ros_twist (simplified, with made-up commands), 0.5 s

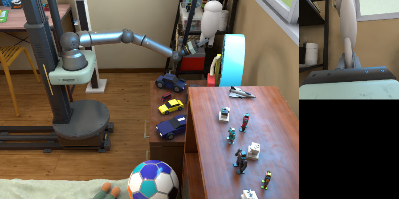R 886 107 308, 86 3 51, 1 -100 4, 19. Camera 543 -1525 1065, -2 80 -60, 100 0 -3

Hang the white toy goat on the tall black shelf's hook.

twist: {linear: {x: -0.004, y: 0.063, z: 0.009}, angular: {x: -0.07, y: -0.03, z: -0.05}}
gripper: {position: 0.001}
